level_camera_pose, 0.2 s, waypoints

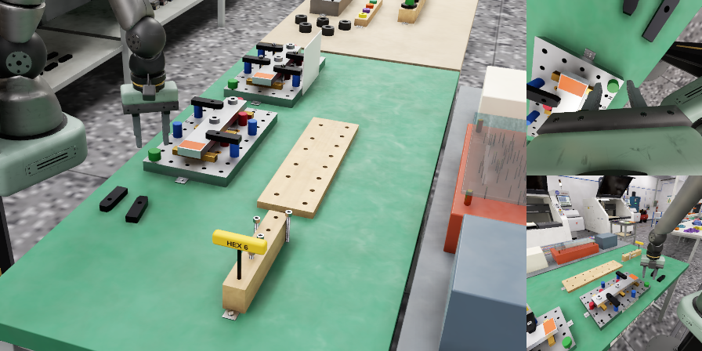R -215 647 1265, 0 100 1, -97 0 -25, 45. Base. Camera 1547, 1 50 87, 100 -3 0
R446662566500600501403500475045 B500500500

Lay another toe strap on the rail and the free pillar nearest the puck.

R440664552500600500400500498045
